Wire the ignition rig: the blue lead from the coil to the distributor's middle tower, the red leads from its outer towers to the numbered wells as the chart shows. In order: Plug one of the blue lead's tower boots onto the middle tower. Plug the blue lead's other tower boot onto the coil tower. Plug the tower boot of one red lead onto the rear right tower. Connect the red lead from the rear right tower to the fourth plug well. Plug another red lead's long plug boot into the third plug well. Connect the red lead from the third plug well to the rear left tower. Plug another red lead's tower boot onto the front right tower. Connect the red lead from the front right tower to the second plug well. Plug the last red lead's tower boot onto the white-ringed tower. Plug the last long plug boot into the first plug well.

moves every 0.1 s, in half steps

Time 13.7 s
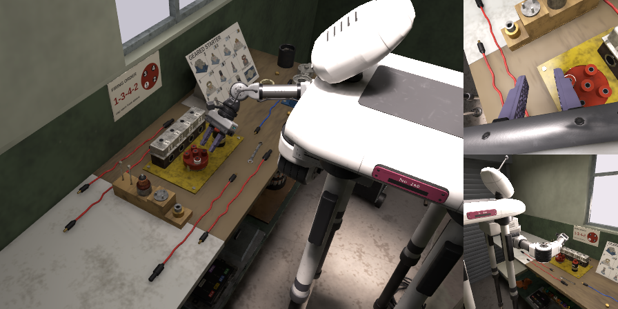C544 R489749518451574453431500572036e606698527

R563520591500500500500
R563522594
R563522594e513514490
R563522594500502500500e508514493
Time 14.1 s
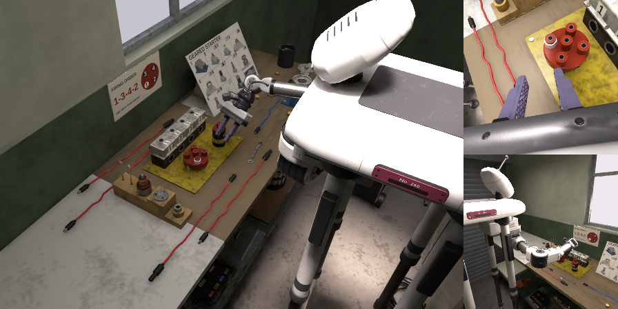C544 R502754538451573453431500572036e611703523

R563520591e502516497
R563520591e496516502
R565520592500500500500e488514508
R565522592499500502500e482514514
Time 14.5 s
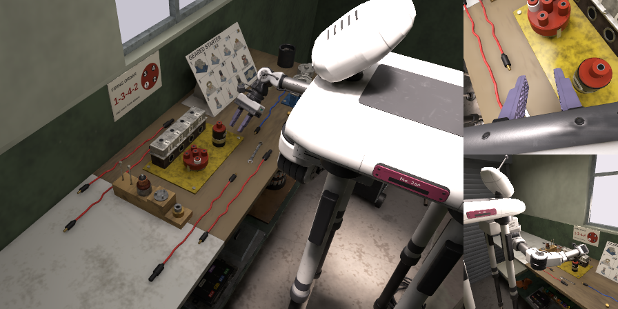C544 R515758557450573453431500572036e610706523

R562522593e479510514
R562522593500502500500
R562524593
R562528590500500500500
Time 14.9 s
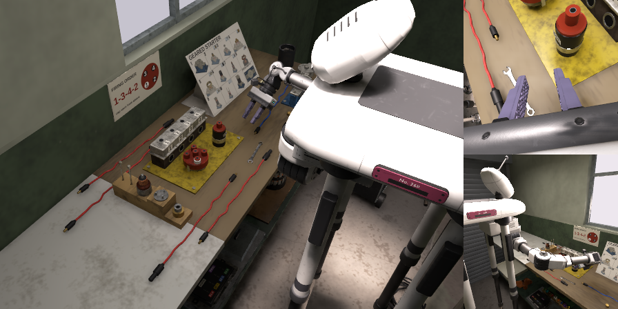C544 R528762576449571452432500573036e604709527

R557538583500500500500
R550546573
R533546549
R516542525500500500500
